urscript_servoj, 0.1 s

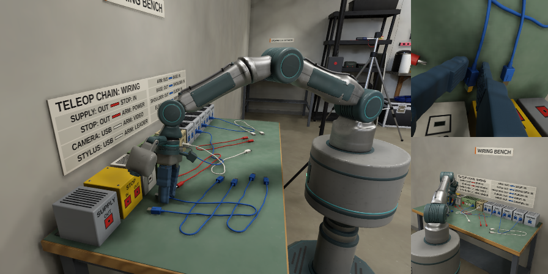R joints -50 62 53 15 56 32, 496 628 833, -5 26 -96, -17 95 27, 19. Torso joints 117. Base. Camera 93 1097 1239, 46 -82 -34, -87 -49 0
servoj([-0.8664, 1.0869, 0.9196, 0.2546, 0.9719, 0.5660])
rq_move(200)
set_torso([0.117])
set_base([0.000, 0.000, 0.0000])

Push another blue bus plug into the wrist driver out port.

servoj([-0.8649, 1.0869, 0.9315, 0.2635, 0.9569, 0.5571])
rq_move(255)
set_base([0.000, 0.000, -0.0001])
